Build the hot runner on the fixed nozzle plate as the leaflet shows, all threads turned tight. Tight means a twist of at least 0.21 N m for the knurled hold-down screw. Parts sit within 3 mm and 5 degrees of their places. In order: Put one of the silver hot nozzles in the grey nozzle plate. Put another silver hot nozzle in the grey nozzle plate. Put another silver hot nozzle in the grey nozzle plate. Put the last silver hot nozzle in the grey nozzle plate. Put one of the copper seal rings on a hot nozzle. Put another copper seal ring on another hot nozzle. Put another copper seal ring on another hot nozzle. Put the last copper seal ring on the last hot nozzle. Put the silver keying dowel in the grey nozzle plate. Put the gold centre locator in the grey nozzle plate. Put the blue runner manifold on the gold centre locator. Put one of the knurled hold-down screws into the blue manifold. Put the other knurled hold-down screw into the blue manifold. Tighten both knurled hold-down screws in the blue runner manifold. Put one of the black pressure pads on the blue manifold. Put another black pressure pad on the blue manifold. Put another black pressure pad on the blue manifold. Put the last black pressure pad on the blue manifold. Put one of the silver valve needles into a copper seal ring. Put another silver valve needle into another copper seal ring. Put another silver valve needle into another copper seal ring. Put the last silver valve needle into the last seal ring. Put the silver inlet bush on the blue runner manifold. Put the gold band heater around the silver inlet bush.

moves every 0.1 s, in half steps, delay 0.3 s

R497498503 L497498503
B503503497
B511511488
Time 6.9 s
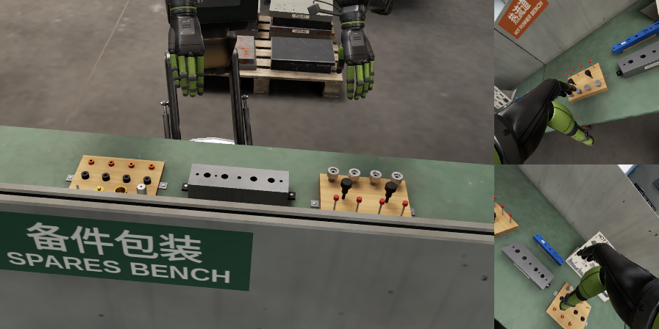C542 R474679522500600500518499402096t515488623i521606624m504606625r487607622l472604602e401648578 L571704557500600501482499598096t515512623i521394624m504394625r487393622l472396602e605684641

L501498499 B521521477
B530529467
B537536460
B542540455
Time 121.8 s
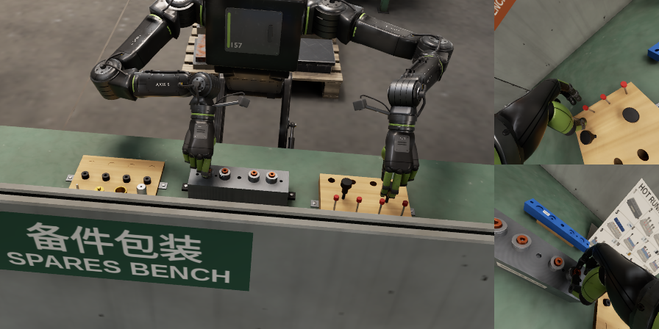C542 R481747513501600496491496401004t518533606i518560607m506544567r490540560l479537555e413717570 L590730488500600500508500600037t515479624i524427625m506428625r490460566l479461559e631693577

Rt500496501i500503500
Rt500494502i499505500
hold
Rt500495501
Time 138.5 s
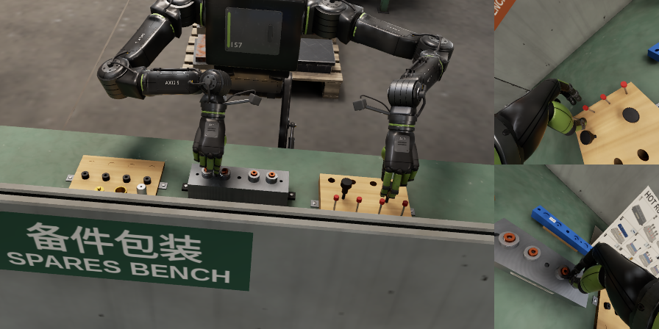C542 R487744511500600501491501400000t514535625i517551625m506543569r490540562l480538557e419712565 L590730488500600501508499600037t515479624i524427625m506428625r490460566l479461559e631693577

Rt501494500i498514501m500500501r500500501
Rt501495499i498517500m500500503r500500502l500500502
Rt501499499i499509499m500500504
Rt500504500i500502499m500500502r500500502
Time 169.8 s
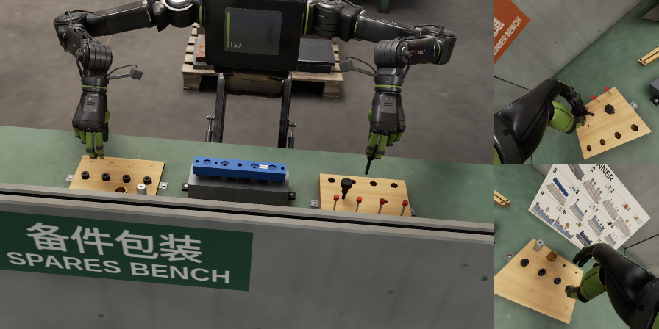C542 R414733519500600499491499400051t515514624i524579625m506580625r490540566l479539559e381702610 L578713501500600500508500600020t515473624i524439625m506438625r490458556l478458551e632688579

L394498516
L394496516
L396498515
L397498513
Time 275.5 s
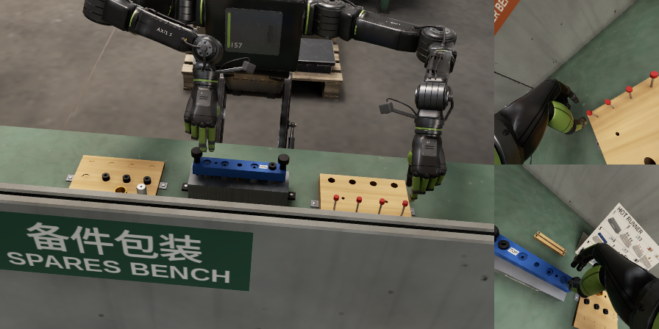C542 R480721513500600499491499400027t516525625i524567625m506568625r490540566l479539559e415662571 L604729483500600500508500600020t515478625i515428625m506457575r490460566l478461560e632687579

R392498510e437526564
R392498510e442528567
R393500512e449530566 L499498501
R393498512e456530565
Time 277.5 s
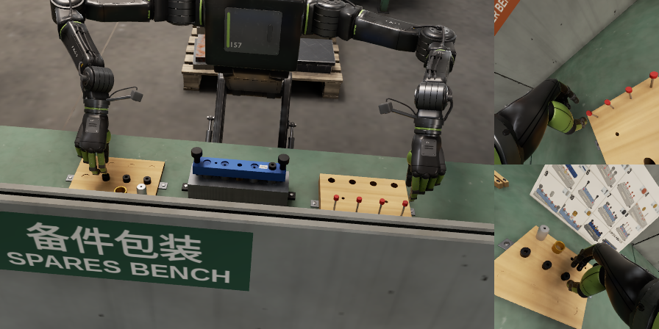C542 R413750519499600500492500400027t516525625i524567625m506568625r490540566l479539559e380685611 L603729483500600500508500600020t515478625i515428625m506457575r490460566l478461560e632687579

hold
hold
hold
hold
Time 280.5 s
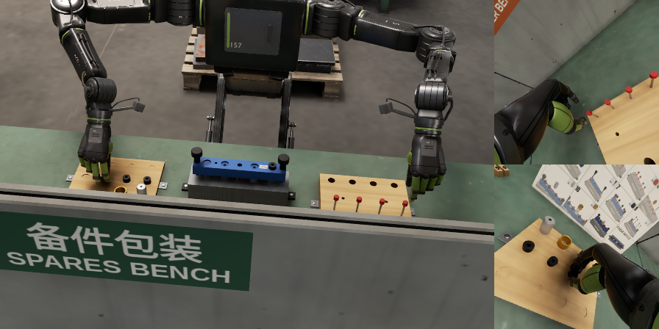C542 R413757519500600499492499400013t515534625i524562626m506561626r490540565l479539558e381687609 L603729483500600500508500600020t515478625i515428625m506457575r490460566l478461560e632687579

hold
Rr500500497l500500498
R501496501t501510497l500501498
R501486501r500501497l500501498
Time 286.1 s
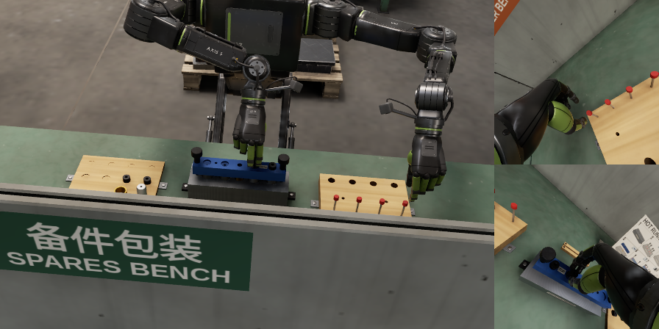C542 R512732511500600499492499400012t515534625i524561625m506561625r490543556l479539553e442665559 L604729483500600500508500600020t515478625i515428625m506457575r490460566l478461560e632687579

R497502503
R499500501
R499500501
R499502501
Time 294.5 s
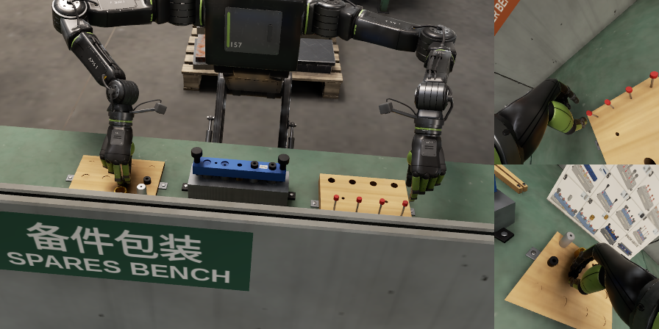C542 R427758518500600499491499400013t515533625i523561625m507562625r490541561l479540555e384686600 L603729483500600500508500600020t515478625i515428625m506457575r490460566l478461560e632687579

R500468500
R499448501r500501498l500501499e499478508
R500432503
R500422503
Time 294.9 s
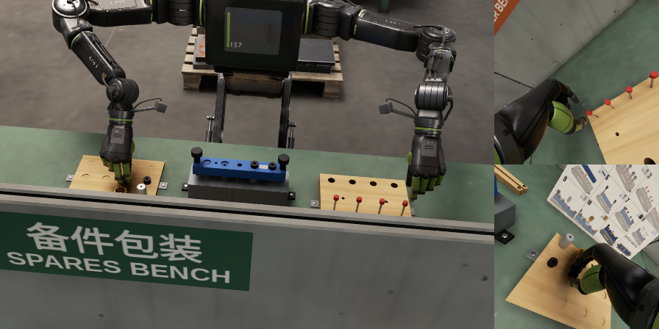C542 R428756518500600499491499400013t515533625i524560625m507562625r490541558l479540553e384685600 L603729483500600500508500600020t515478625i515428625m506457575r490460566l478461560e632687579

R501422501t501509497m499495498r499501499l500501499
R500422500
R503422500r499501499
R526428499i499495498m500495498r500501499e510464491
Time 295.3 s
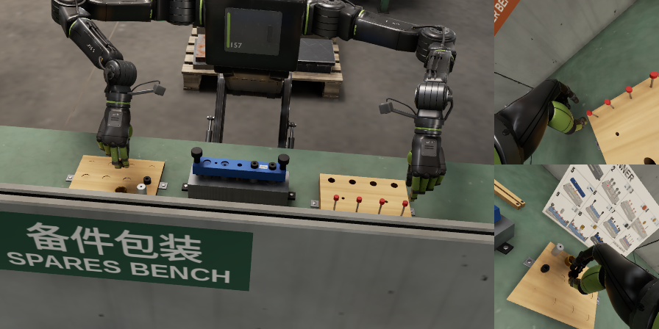C542 R427741518500600499491499400013t515533625i524560625m507562625r490541557l478541552e383681603 L603729483500600500508500600020t515478625i515428625m506457575r490460566l478461560e632687579

R553438496
R581462495
R601486493501500501500
R608498493t501508498i499497499e554466428
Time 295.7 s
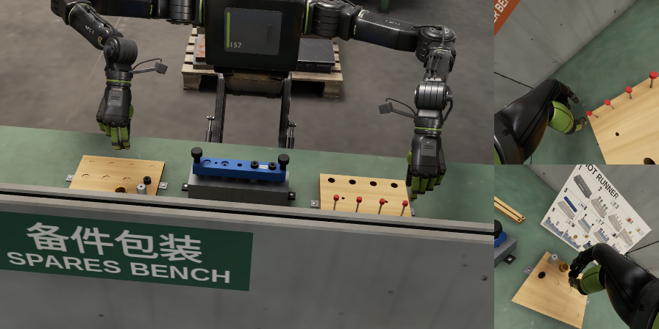C542 R431725517500600499491499400013t515533624i524560625m506562625r490543556l478542551e384675603 L603729483500600500508500600020t515478625i515428625m506457575r490460566l478461560e632687579

R609500494499500501500e561466430
R609498494e568470429
R609496494e575474431
R607498494t501510497i499496499e579480435
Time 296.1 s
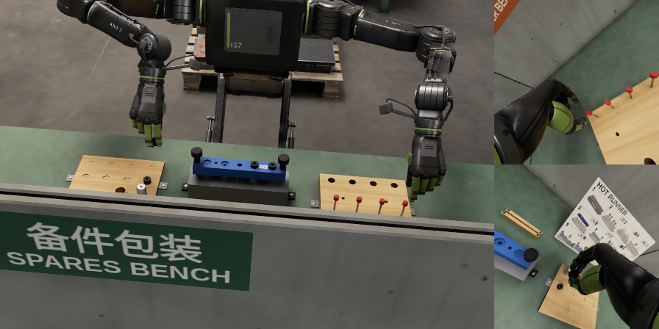C542 R453722515499600500491500400013t515533624i524560625m506561625r490543556l478542551e394667590 L603729483500600500508500600020t515478625i515428625m506457575r490460566l478461560e632687579

R607500494e585488439
R601506493e586492446
R590516496e579498454
R552532499
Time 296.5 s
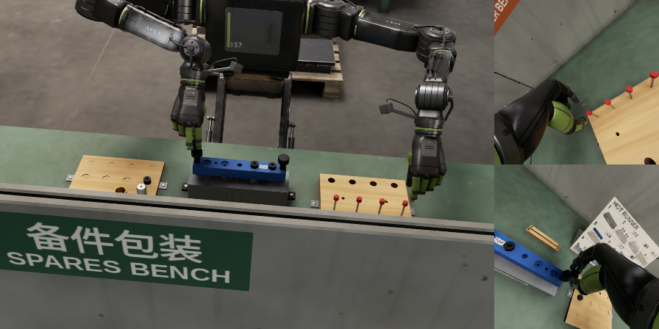C542 R478722514499600499491499400013t515533624i524560625m506561625r490543556l478542551e410661576 L604729483500600500508500600020t515478625i515428625m506457575r490460566l478461560e632687579

R517544501497500500500i499495499
R500538503i499494498
R497524503t501510497m500494498
hold
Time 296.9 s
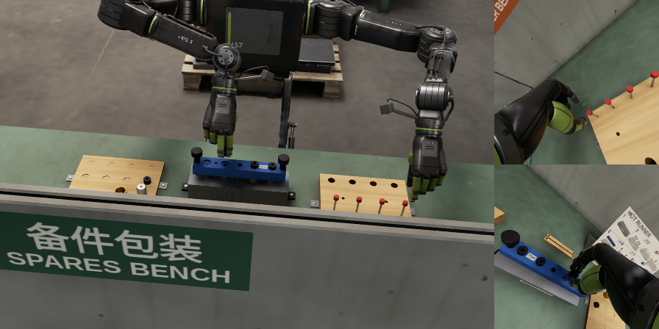C542 R494728513498600499491499400013t515533624i524561625m506561625r490543556l478542551e425661566 L604729483500600500508500600020t515478625i515428625m506457575r490460566l478461560e632687579

R500502503t501511497
hold
hold
hold
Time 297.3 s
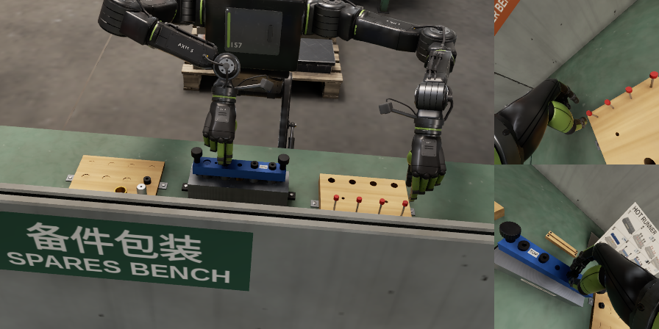C542 R493733513499600498491498400013t515533624i524560625m506561625r490543556l478542551e426665564 L603729483500600500509500600020t515478625i515428625m506457575r490460566l478461560e632687579

hold
R496496501
hold
hold
R497498503
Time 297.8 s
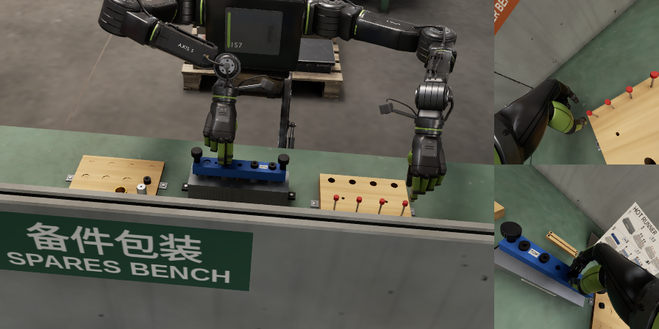C542 R494733513499600498491498400013t515533624i524560625m506561625r490543556l478542551e426665564 L604729483500600500508500600020t515478625i515428625m506457575r490460566l478461560e632687579

hold
hold
Rt500511497i499495499l501499501
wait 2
Rt501511497l501499501
hold
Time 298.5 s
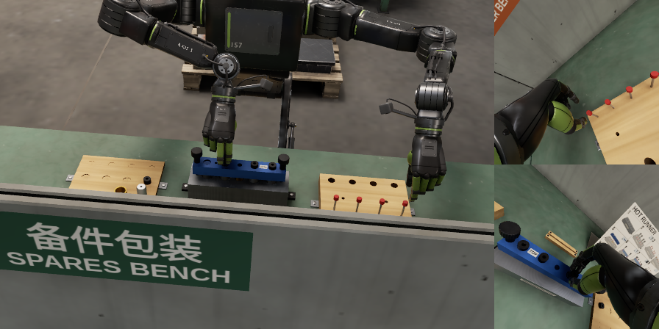C542 R493733513499600498491498400013t515533624i524560625m506561625r490543556l478542551e425665564 L604729483500600500508500600020t515478625i515428625m506457575r490460566l478461560e632687579

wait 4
R500504503497500500500
R500508503494500500500
R499508501
R499504501
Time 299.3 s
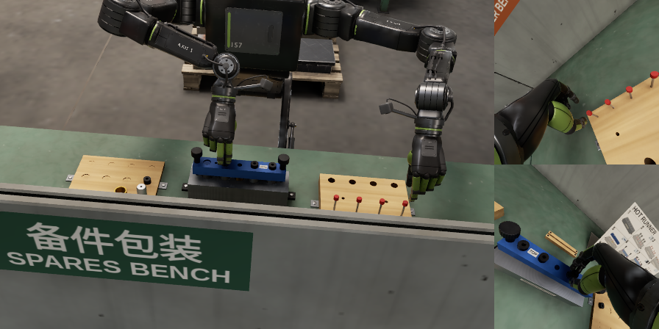C542 R493733513499600498491498400013t514533624i524560626m506561625r490543556l479541552e425665564 L604729483500600500508500600020t515478625i515428625m506457575r490460566l478461560e632687579

R497502503
hold
R497502503
R500504503
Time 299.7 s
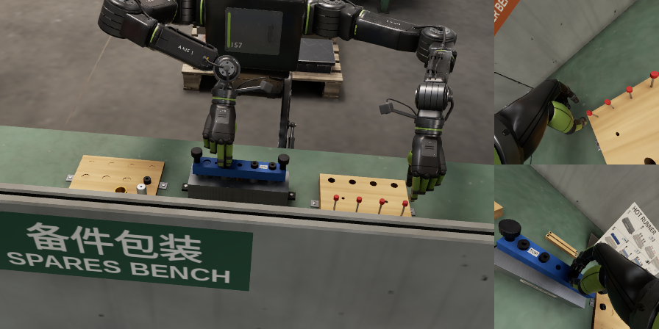C542 R493735512499600496491496400013t514533624i524560626m506561625r490543556l479541552e426666564 L604729483500600500508500600020t515478625i515428625m506457575r490460566l478461560e632687579

hold
hold
Rt501509498m500495498l500499501
hold
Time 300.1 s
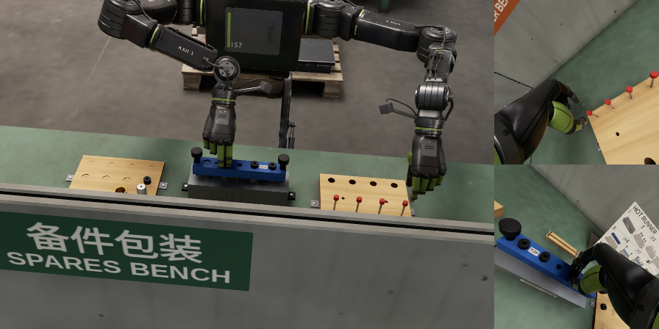C542 R493735513499600496491496400013t514533624i524560626m506561625r490543556l479541552e426666564 L604729483500600500508500600020t515478625i515428625m506457575r490460566l478461560e632687579

Rt501507498i499496499m500496498
Rt500502500i500499500m500499500
Rt500499500i500501500m500501500l500501499
R497500503t500497500i500503500m500503500
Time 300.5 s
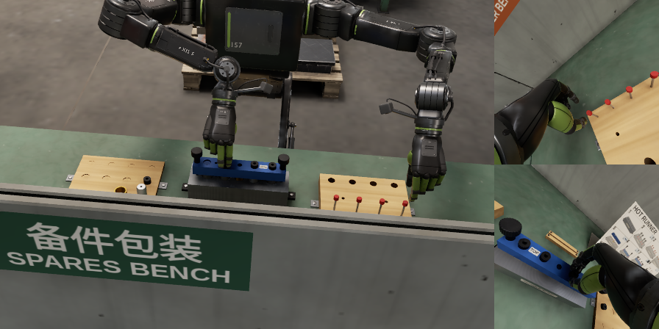C542 R493735512499600496491496400013t514533624i524560626m506561625r490543556l478540553e426666564 L604729483500600500508500600020t515478625i515428625m506457575r490460566l478461560e632687579

Rt500494500i500505500m500505500
Rt501493499i500507499m500506499r500498504l500500503
Rt501495500i500507500m500503500r500499504l501499503
R499498501t501498500r500498507
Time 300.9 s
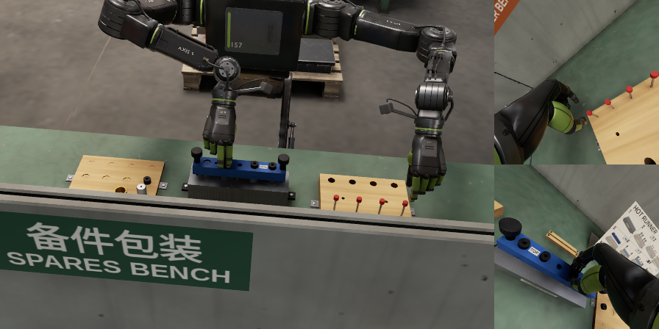C542 R493735513499600496491496400017t514531625i524562626m506564626r490543556l478541552e426666564 L604729483500600500508500600020t515478625i515428625m506457575r490460566l478461560e632687579

Ri500501500r500499504l501498503
Ri500499500
Rr500500502l501499503
Ri500499500r500500502
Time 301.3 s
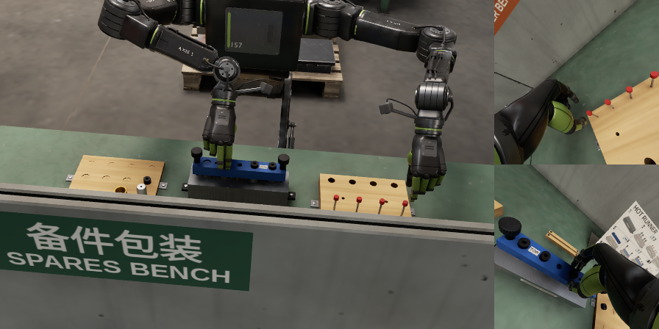C542 R493736512499600496491496400028t515526624i524569626m506568625r490541560l478540555e426666564 L604729483500600500508500600020t515478625i515428625m506457575r490460566l478461560e632687579

R499496501r500500502
R499486501r500500502l500501501
R497472503r500500502
R490452504l500501501e492474515
R477440504e479468524
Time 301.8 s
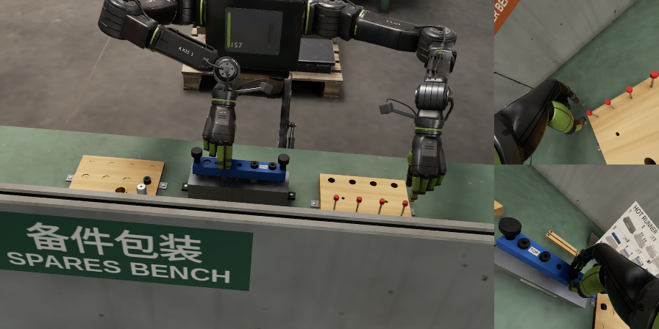C542 R493735512499600496491496400027t515526624i524568625m506568626r490540564l479538558e426666564 L604729483500600500508500600020t515478625i515428625m506457575r490460566l478461560e632687579

R447450507e455478534
R417472509501500499500
R399488509504500499500
R396496509
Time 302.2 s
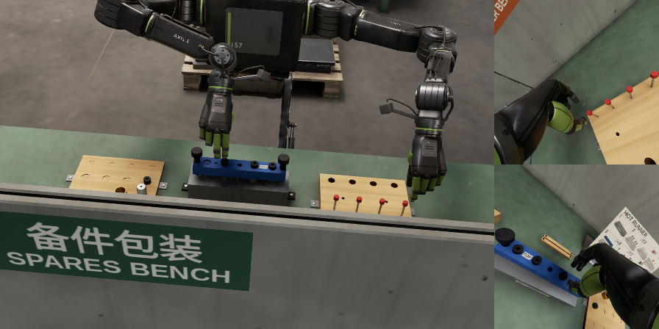C542 R491726513499600496491495400027t515526624i524568625m506568626r490540566l479539559e423661567 L604729483500600500508500600020t515478625i515428625m506457575r490460566l478461560e632687579

R399498509e428516558
R399496509501500499500e432516562
R397498511e437524564
R399502509503500500500e445526562
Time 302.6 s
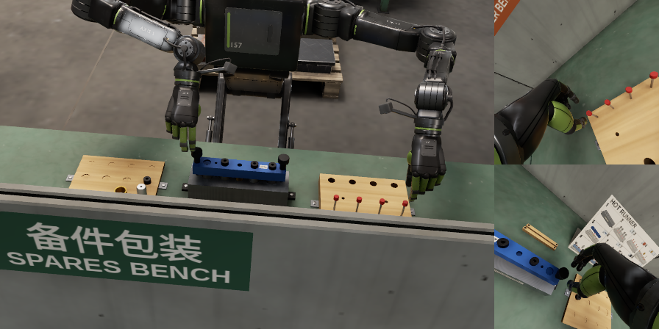C542 R468723514499600497491497400027t515526624i524568625m506568626r490540566l479539559e407663578 L603729483500600500509500600020t515478625i515428625m506457575r490460566l478461560e632687579

R417520509
R442538506
R469550504
R489552502
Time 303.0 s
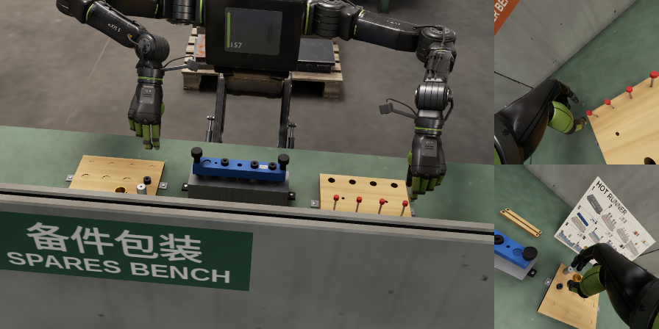C542 R447724516500600499491499400027t515526624i524568625m506568626r490540566l479539559e393668592 L603729483500600500508500600020t515478625i515428625m506457575r490460566l478461560e632687579

R499552501
R501552501
R501552504e501512492
R500552503
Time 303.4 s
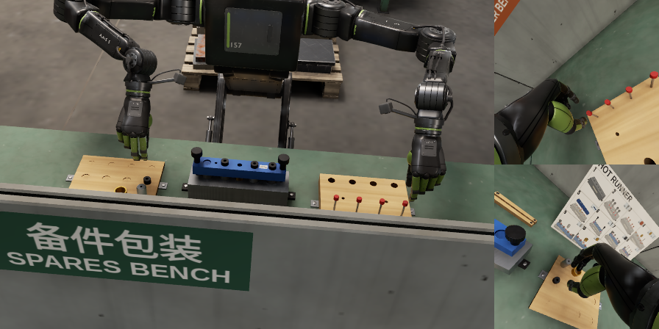C542 R441733516500600499491499400027t515526624i524568625m506568626r490540566l479539559e389674595 L603729483500600500508500600020t515478625i515428625m506457575r490460566l478461560e632687579

R499550501
R498548504
R500534503
R499518501
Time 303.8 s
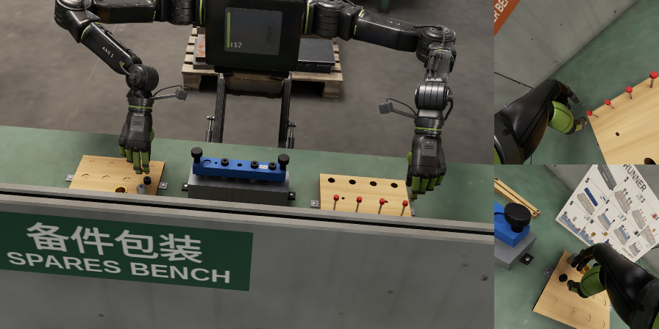C542 R441747516499600499491499400027t515526624i524568625m506568626r490540566l479539559e389678593 L603729483500600500508500600020t515478625i515428625m506457575r490460566l478461560e632687579

R499506501
hold
hold
hold
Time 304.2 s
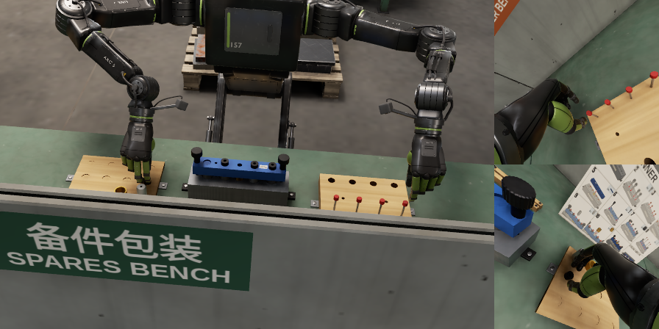C542 R441753516499600499491499400027t515526624i524568625m506568626r490540566l479539559e389681591 L603729483500600500508500600020t515478625i515428625m506457575r490460566l478461560e632687579

hold
hold
R501500501
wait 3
R500506503
R501514501500498500500
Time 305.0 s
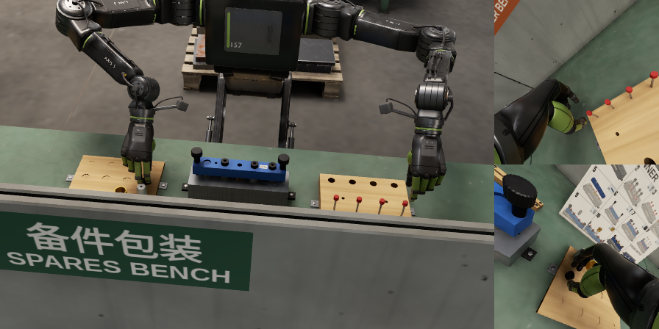C542 R441754516500600499491499400027t515526624i524568625m506568626r490540566l479539559e389682591 L603729483500600500508500600020t515478625i515428625m506457575r490460566l478461560e632687579

R501518501
R500516503
hold
hold
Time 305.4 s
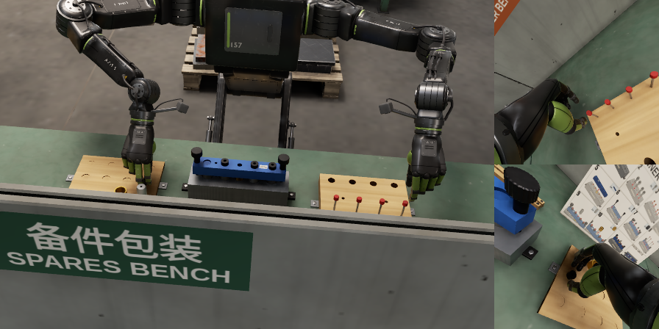C542 R441755516499600499492499400027t515526624i524568625m506568626r490540566l479539559e389682591 L603729483500600500508500600020t515478625i515428625m506457575r490460566l478461560e632687579

R499498501
hold
Rt500505500i500495500m500494500
hold
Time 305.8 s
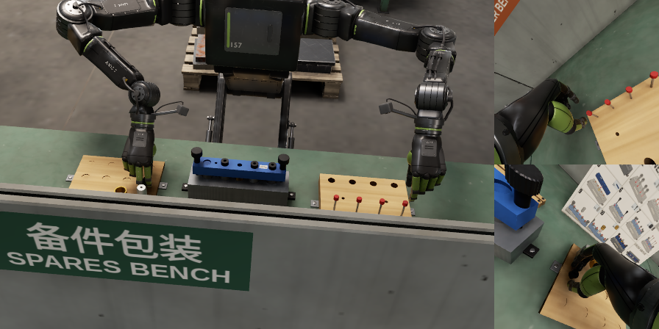C542 R441758517499600499492499400027t515526624i524568625m506568626r490540566l479539559e389684590 L603729483500600500508500600020t515478625i515428625m506457575r490460566l478461560e632687579

Rt500505500i500495500m500494500
Rt500504500i500494500m500494500
Rt500504500i500495500m500494500
Rt500500499i500494500m500499499
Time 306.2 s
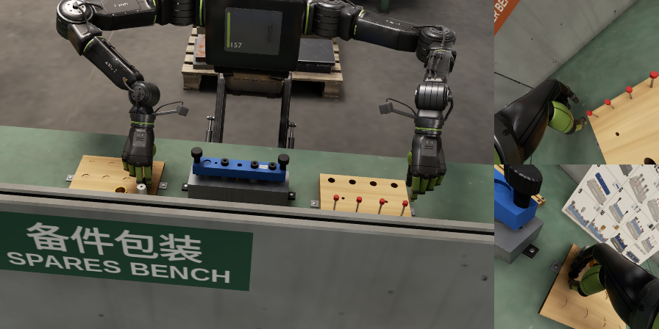C542 R441758516499600499492499400019t515530624i524564626m506563626r490540566l479539559e389684590 L603729483500600500508500600020t515478625i515428625m506457575r490460566l478461560e632687579

Rt500503499i500498499m500497498
Rt500508498i499497499m500495498r500500499l500500499
Rt501512497i499496498m500493498r500500497l500500497
Rt501510498i499497499m499495498l501500497
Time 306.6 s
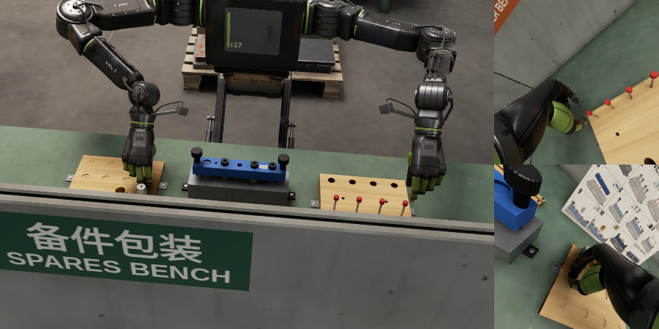C542 R441758516499600499492499400015t515530625i524559626m506561626r490540566l479539559e389684590 L603729483500600500508500600020t515478625i515428625m506457575r490460566l478461560e632687579

Ri499496499m499494498r500500497
Rr500500497l501501498
Rl500500498
hold
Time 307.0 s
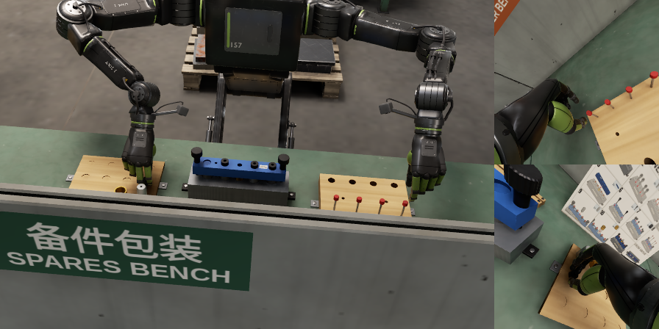C542 R441758516499600499492499400013t515532624i524559626m506560626r490540563l479539557e389684590 L603729483500600500508500600020t515478625i515428625m506457575r490460566l478461560e632687579

Rr500500497l500500498
R500498503
R500488503
R500474503r500501498l500501498
R500452500e498478507
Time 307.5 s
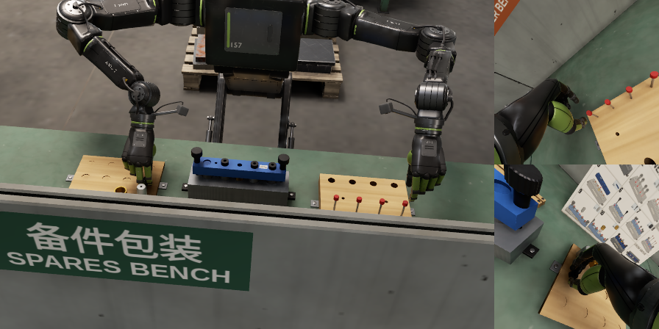C542 R441758516499600499492499400013t515532625i524560626m506560626r490540560l479539554e389684590 L603729483500600500508500600020t515478625i515428625m506457575r490460566l478461560e632687579

R500436500e499466511
R499428501t500508497r499501499l500501499
R500430503
R500428500
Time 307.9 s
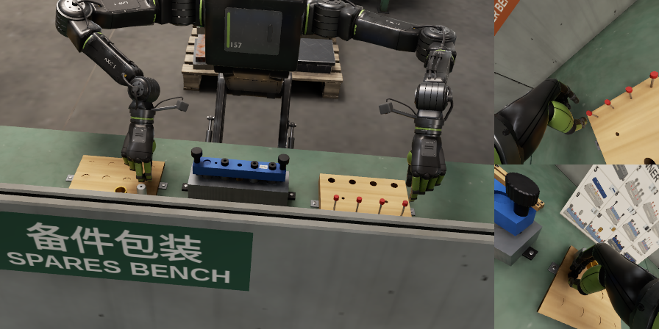C542 R441753517500600499492499400013t515532625i524560626m506560626r490541558l479541552e389681591 L603729483500600500509500600020t515478625i515428625m506457575r490460566l478461560e632687579

R500428500
R508428501
R521432500e515464492
R551450497
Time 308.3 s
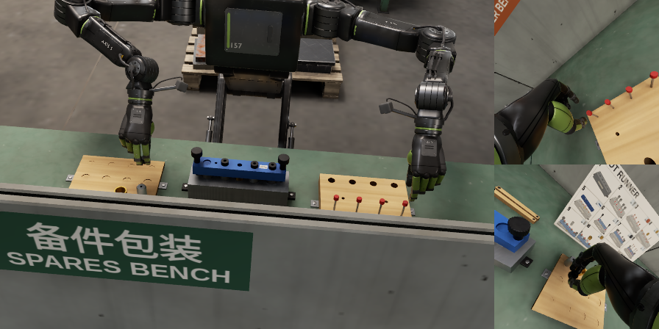C542 R442737517500600499492499400013t515532624i524559626m506560626r490542557l478542551e389675594 L603729483500600500508500600020t515478625i515428625m506457575r490460566l478461560e632687579

R580470494
R595490493
R600496492e568470435
R601498493499500501500
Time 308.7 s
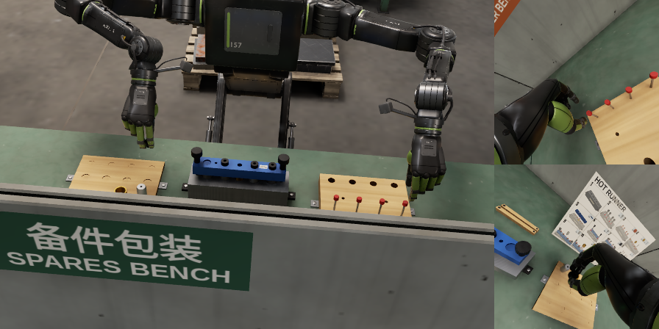C542 R447723516500600499492499400013t515532624i524559626m506560626r490542557l478542551e392668592 L603729483500600500508500600020t515478625i515428625m506457575r490460566l478461560e632687579

R597498495
R581510495
R560524498500500500500
R530536500e533508474
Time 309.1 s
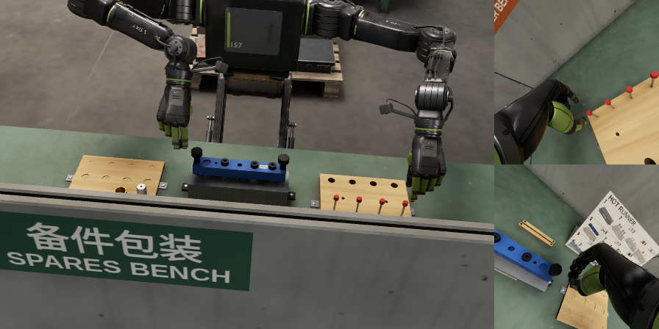C542 R469722514499600499492499400013t515532624i524559626m506560626r490542557l478542551e406662579 L603729483500600500508500600020t515478625i515428625m506457575r490460566l478461560e632687579

R507540502
R497532503
R497520503
R500508503
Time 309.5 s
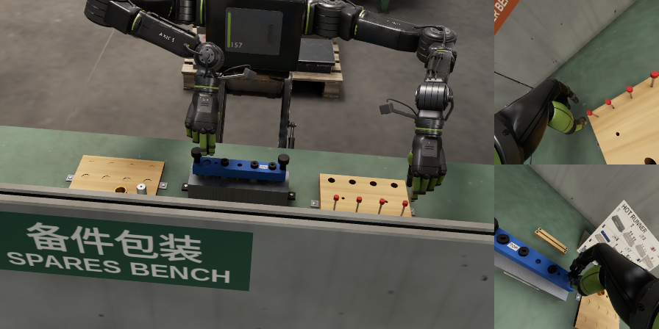C542 R483726513498600499492499400013t515532624i524559626m506560626r490542557l478542551e417662570 L604729483500600500508500600020t515478625i515428625m506457575r490460566l478461560e632687579

R500500503
hold
hold
Rt499508498r500501499
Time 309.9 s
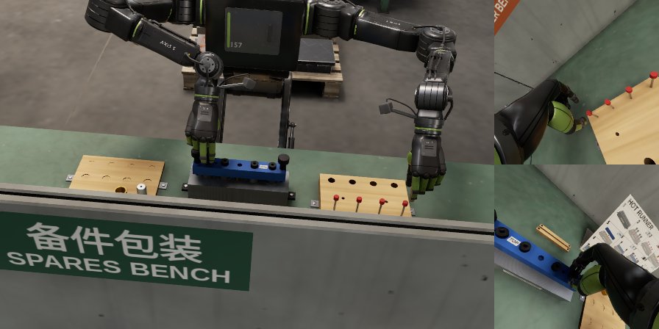C542 R483733513498600499492499400013t515532624i524559626m506560626r490542557l478542551e417665569 L603729483500600500509500600020t515478625i515428625m506457575r490460566l478461560e632687579

hold
Rl501499501
hold
hold
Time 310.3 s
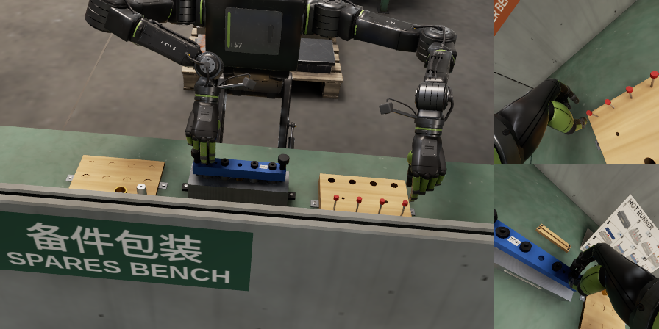C542 R483733513498600499492499400013t515532624i523559626m506560626r490542556l478542551e417665569 L604729483500600500508500600020t515478625i515428625m506457575r490460566l478461560e632687579

Rt501509498l501499501
hold
Rm500495497l501499501
hold
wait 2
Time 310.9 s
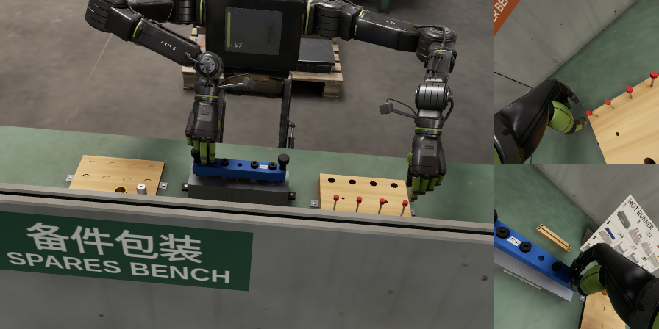C542 R483733513498600499492499400013t514531624i523559626m506560626r490543556l479540552e417665569 L604729483500600500508500600020t515478625i515428625m506457575r490460566l478461560e632687579

hold
R494504502496500501500
R491508502493500501500
R494508502496500501500
